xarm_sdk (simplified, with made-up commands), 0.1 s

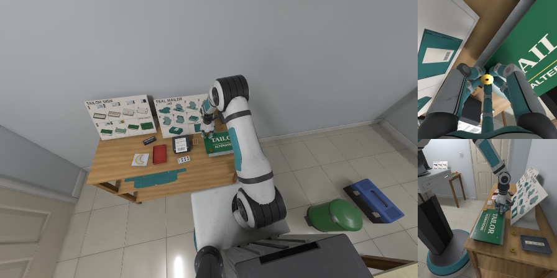R 626 57 870, 1 0 -100, -95 31 -1, 24, tips 0 -20 147, 18 -6 146, 12 16 147, -11 18 148, -20 -6 147. Base. Head -11 55. Camera 14 173 1713, 56 -11 -82, -20 -98 0
arm.set_servo_cartesian([625.6, 56.8, 870.4, -179.6, -0.1, -107.9])
arm.set_gripper_position(131)
arm.move_thumb(0.0, -19.7, 147.2)
arm.move_index(18.1, -5.7, 146.2)
arm.move_middle(11.8, 15.9, 147.3)
arm.move_ring(-11.4, 17.9, 147.8)
arm.move_little(-19.8, -6.5, 147.2)
base.move(0.0, 0.0, 0.0)
head.move(-11.5, 55.2)

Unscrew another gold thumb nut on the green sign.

arm.set_servo_cartesian([625.8, 56.7, 870.3, -179.6, -0.2, -132.9])
arm.set_gripper_position(163)
arm.move_thumb(0.0, -24.2, 146.7)
arm.move_index(22.1, -7.2, 146.2)
arm.move_middle(13.7, 19.9, 146.8)
arm.move_ring(-14.5, 20.3, 147.3)
arm.move_little(-23.9, -8.0, 146.8)
